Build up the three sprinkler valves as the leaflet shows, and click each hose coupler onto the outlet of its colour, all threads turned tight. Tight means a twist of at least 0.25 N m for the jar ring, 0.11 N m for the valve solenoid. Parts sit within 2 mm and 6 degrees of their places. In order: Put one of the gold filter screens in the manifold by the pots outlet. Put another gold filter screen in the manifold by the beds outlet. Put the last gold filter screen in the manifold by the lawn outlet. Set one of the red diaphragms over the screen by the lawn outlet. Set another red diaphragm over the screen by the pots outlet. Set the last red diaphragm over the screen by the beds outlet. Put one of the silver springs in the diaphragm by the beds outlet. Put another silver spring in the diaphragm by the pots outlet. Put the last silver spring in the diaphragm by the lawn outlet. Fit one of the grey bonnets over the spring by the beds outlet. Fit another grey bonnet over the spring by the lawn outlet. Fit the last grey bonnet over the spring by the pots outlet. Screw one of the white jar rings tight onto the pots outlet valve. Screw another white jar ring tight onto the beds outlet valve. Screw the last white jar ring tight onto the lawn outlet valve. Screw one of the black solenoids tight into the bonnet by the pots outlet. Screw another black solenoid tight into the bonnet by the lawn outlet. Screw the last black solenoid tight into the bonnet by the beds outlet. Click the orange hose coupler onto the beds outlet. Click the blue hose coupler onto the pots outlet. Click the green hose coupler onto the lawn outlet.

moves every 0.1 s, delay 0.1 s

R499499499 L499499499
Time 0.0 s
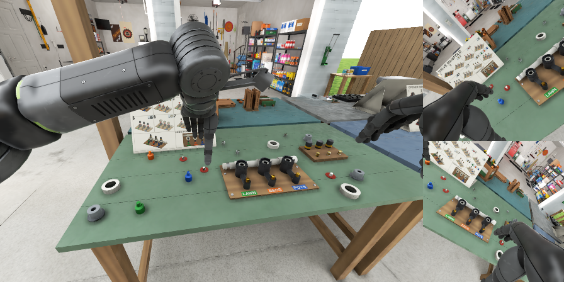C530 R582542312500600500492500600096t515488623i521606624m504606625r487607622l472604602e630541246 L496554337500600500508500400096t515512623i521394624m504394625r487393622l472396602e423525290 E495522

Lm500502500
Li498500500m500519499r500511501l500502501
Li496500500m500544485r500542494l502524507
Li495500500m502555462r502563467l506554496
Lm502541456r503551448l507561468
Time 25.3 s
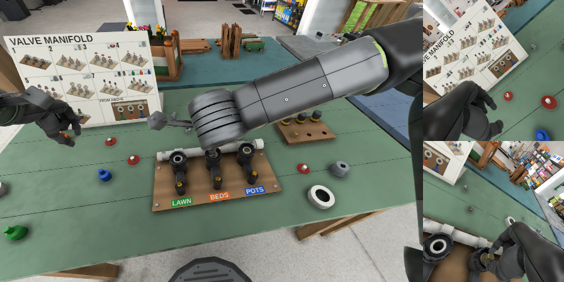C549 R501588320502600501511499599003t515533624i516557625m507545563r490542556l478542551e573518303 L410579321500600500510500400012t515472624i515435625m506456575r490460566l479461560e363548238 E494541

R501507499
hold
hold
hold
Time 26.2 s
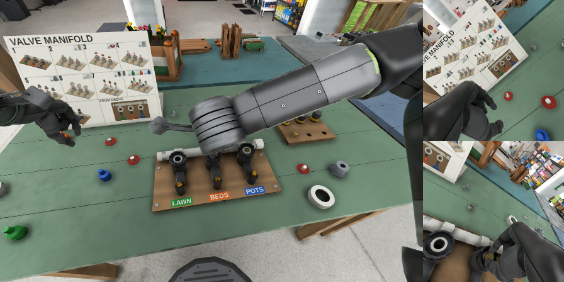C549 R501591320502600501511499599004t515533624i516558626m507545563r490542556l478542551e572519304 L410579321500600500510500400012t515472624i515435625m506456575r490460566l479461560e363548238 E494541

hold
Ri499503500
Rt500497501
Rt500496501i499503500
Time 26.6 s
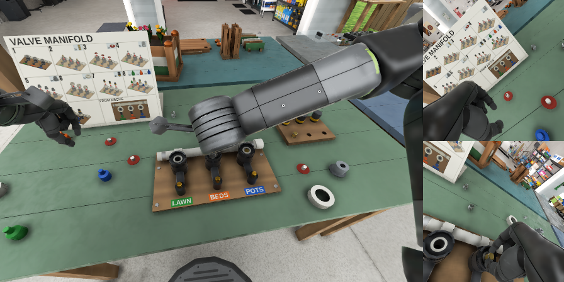C549 R501591320502600501511499599005t515532623i516559625m507545563r490542556l478542551e572519304 L410579321500600500510500400012t515472624i515435625m506456575r490460566l479461560e363548238 E494541

hold
R503497500i499504501
R507491501500499500500t500495501
R516487505500497500500
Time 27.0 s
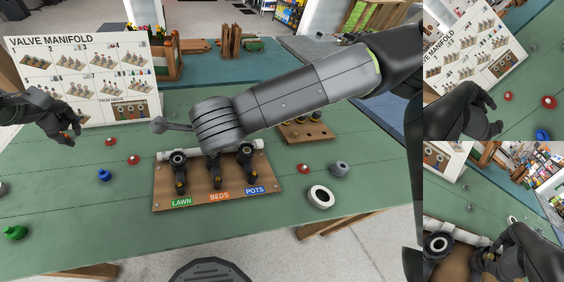C549 R501590320502600501511499599008t515530624i516560625m507545563r490542556l478542551e574519303 L410579321500600500510500400012t515472624i515435625m506456575r490460566l479461560e363548238 E494541

R529486510500496501500t500501500i499503500m500500502r500499502l500499501
R541490515500495501500t500503500i500501500m500499505l501498503
R548494518500493500500m500497506r500499506l501498506
R551497519500492500500t500501500m499499506r500499504l500500504
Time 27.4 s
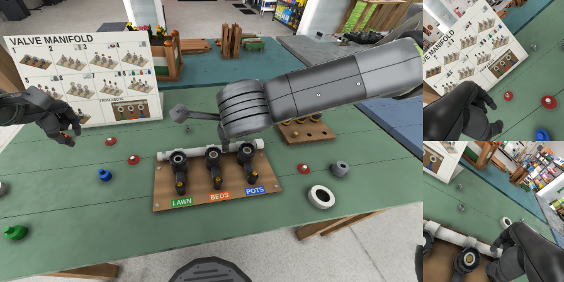C549 R514586325501600501505499600009t515530624i515564626m507544566r490541558l478540553e593521296 L410579321500600500510500400012t515472624i515435625m506456575r490460566l479461560e363548238 E494541

R550498518500492500500l500499503e553514468
R550499518500491500500m500501504r500500502l500500502
R550499519500491500500m500500502r500500502
R551501519500491501500m500500502r500500502l500500502
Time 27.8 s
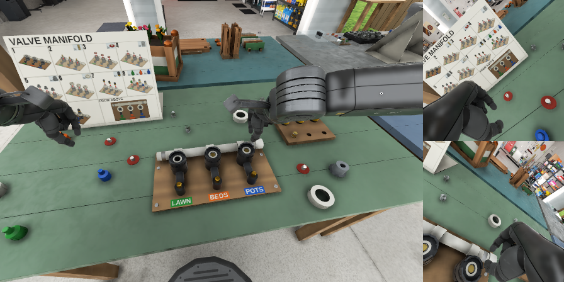C549 R531585332501600501494500600008t515530624i515564626m506543571r490540562l478539557e608526286 L410579321500600500510500400012t515472624i515435625m506456575r490460566l479461560e362548238 E494541

R551503519500491501500m500500502r500500502
R550506518500492500500r500500502
R549510518500492500500l501500501e520516472
R547512517500492500500
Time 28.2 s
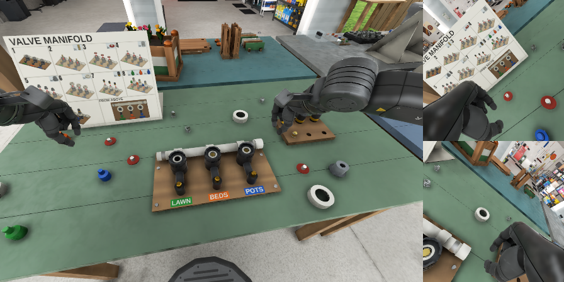C549 R551587340500600500482500598008t515530624i515564626m506543573r490540565l478539559e622536272 L410579321500600500510500400012t515472624i515435625m506456575r490460566l479461560e362548238 E494541

R542513516500493500500
R534514512500495499500
R521513508500497499500
R511509504
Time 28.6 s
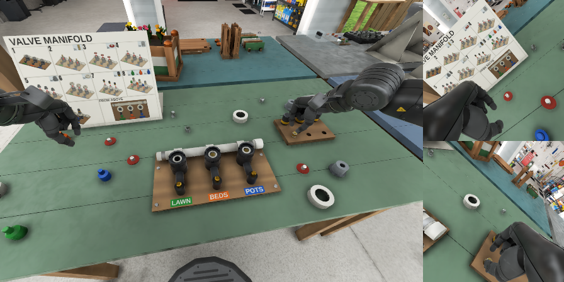C549 R569592347500600500472500596008t515530624i515564626m507543574r490540566l479539560e627541264 L410579321500600500510500400012t515472624i515435625m506456575r490460566l479461560e362548238 E494541

hold
hold
R500499499
hold
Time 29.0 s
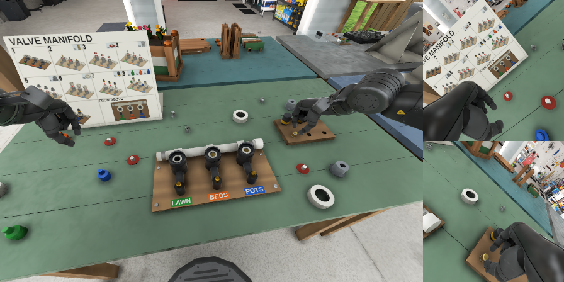C549 R572595348500600500471500596008t515530624i515564626m507543574r490540566l479539560e628542263 L410579321500600500510500400012t515472624i515435625m506456575r490460566l479461560e362548238 E494541

hold
hold
R499499499
R498499499
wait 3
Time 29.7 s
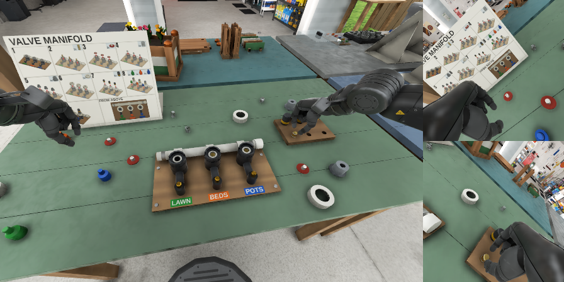C549 R571595348500600500471500596008t515530624i515564626m507543574r490540566l479539560e628542263 L410579321500600500510500400012t515472624i515435625m506456575r490460566l479461560e362548238 E494541

R500504500t500496500i500503499
R500509500501499501500
R500511499i500503500
R500510499
hold
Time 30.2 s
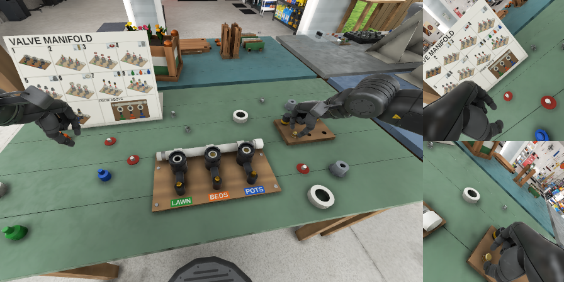C549 R571599348499600500471500596014t515527624i515567625m507543574r490540566l479539560e628543263 L410579321500600500510500400012t515472624i515435625m506456575r490460566l479461560e362548238 E494541

hold
R500499499
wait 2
Rt500504500i500495500
hold
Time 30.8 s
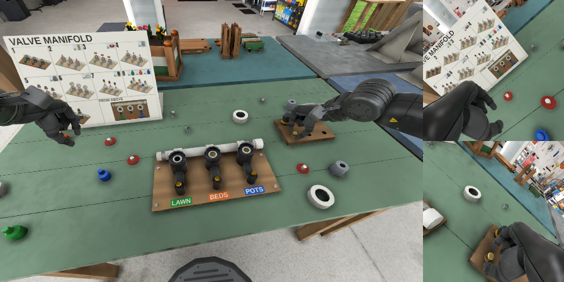C549 R571600348499600500471499596014t515527624i515567625m507543574r490540566l479539560e628544263 L410579321500600500510500400012t515472624i515435625m506456575r490460566l479461560e362548238 E494541

Rt500504500i500495500
Rt500503500i500494500
Rt500503500
Rt500503500i501494500
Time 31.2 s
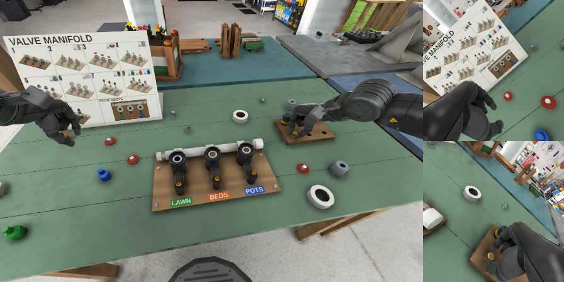C549 R571600348499600500471499596005t515531624i516560626m507543574r490540566l479539560e628544263 L410579321500600500510500400012t515472624i515435625m506456575r490460566l479461560e362548238 E494541

Rt500501500
Rt500503499i501495498
Rt500507498i501491497m500500497r500500498l500500498
Rt501510497i502490496r500500497
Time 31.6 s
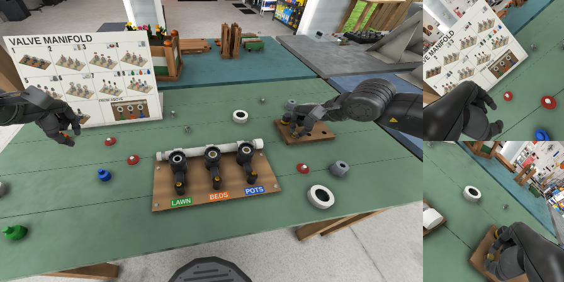C549 R571600348499600500471499596004t515532624i516557626m507543574r490540566l479539559e628544263 L410579321500600500510500400012t515472624i515435625m506456575r490460566l479461560e362548238 E494541

R500494499t501511497m500500497l501500497 L495498499
R499486499m500500497r500500497 L488498498
R490478497i501491497m500500497r500500497l501500498 L476497497
R475476492m500500497l500500498 L466496496
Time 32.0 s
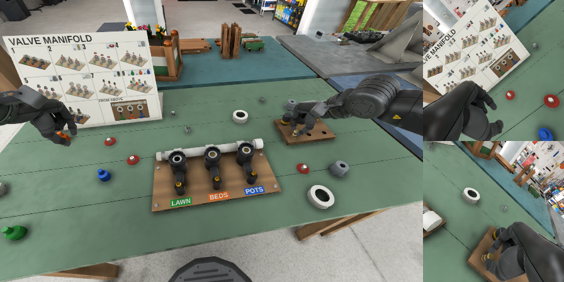C549 R570595348499600500471499596003t515533624i517557625m507544569r490540561l479540556e628543263 L405578321500600500510500400012t515472624i515435625m506456575r490460566l479461560e361549235 E494541

R460476489m500500497r500500497l500500498e489482516 L458495495
R452478487e485481522 L456496495
R449478486i501490497m500500497r500501497l500501498e482478524 L462499496
R449480485e479480526 L475504497
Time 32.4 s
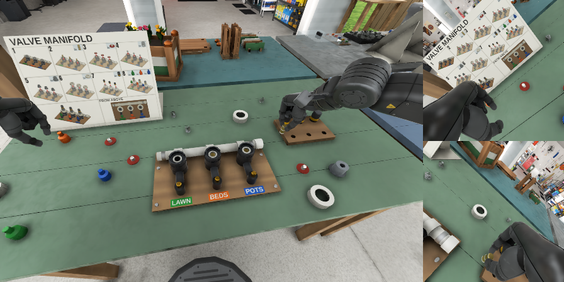C549 R555587344500600501471499596003t515533624i516557626m507544566r491540559l479540554e625537269 L390577320500600500510500400012t515472624i515435625m506456575r490460566l479461560e361549228 E494541

R448480485e474477528 L487504498
R448484485499500500500t502510497m500501498r499501498l500501498
R447486484 L500499499
R447490483
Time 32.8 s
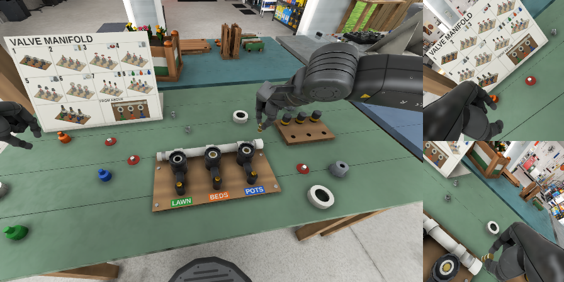C549 R533580338500600500471500596003t515533624i516557626m507544564r490542557l479541552e615529280 L385579319500600500510500400012t515472624i515435625m506456575r490460566l479461560e361550224 E494541

R447493482e458478527
R447496481
R447498481
R448499481
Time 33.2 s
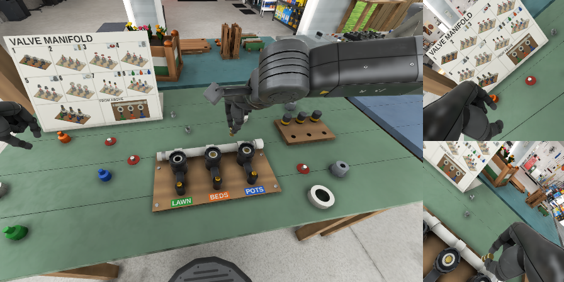C549 R511578331500600500471500596003t516533624i516557626m507545563r490542556l478541551e598520292 L385579319500600500510500400012t515472624i515435625m506456575r490460566l479461560e361550224 E494541

R448501480
R449502478500501500500e445486515
R451504477
R455505477
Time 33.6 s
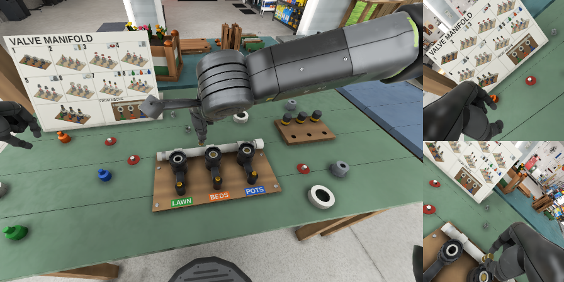C549 R487579321501600500472500596003t516533624i516557626m507545563r490542556l478541551e572513301 L385579319500600500510500400012t515472624i515435625m506456575r490460566l479461560e361550224 E494541

R465509481
R480511488
R491510494
R498505497
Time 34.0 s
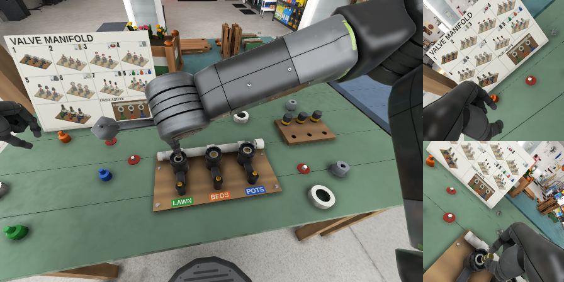C549 R477583316501600500472500596003t516533624i516557626m507545563r490542556l478541551e561513303 L386579319500600500510500400012t515472624i515435625m506456575r490460566l479461560e361550224 E494541

hold
hold
hold
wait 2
R503499500
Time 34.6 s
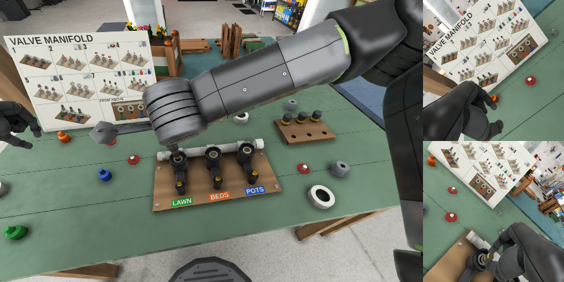C549 R476584316500600500472500596003t516533624i516557626m507545563r490542556l478541551e559514303 L386579319500600500510500400012t515472624i515435625m506456575r490460566l479461560e361550224 E494541

hold
hold
hold
R500502499502500501500
R499505499503500501500
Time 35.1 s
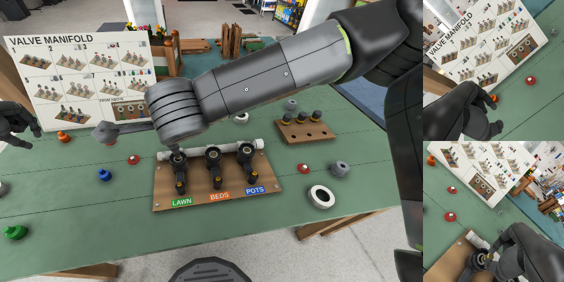C549 R476584316500600500472500596003t516533624i516557626m507545563r490542556l478541551e560514303 L386579319500600500510500400012t515472624i515435625m506456575r490460566l479461560e361550224 E494541

R500507498
R501507499
R501507499
R501507499
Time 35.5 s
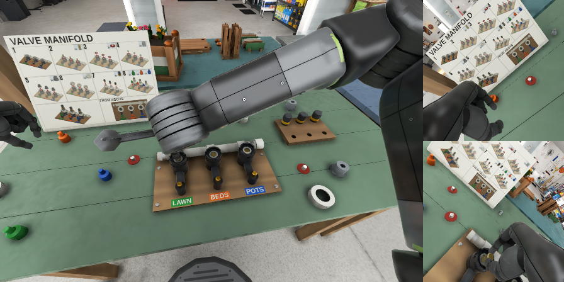C549 R476587316500600502472498596003t516533624i516557626m507545563r490542556l478541551e559515304 L386579319500600500510500400012t515472624i515435625m506456575r490460566l479461560e361550224 E494541

R501507499
R501506499
R501503499
hold
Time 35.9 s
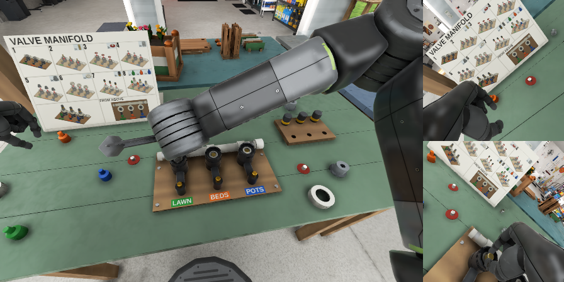C549 R476590316500600502472498596003t516533624i516557626m507545563r490542556l478541551e558517305 L386579319500600500510500400012t515472624i515435625m506456575r490460566l479461560e361550224 E494541

L501499499
hold
hold
Rt501504499i501495498r500501500
Rt500501500i500499500r500500499
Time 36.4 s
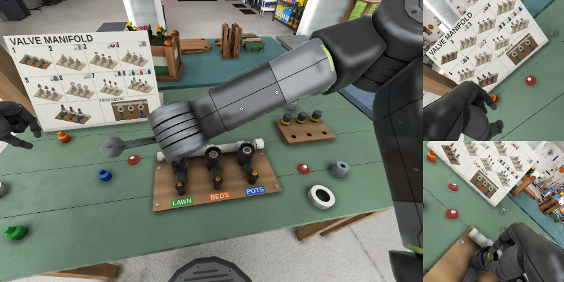C549 R476590316500600502472498596003t516533624i516557626m507545563r490542556l478541551e558517305 L386579319500600500510500400012t515472624i515435625m506456575r490460566l479461560e361550224 E494541

Rt500499500i500501500r500499500
Rt500498500i500501500r500499500
Rt500497500i500501499
Rt500496500i500502499r500501500
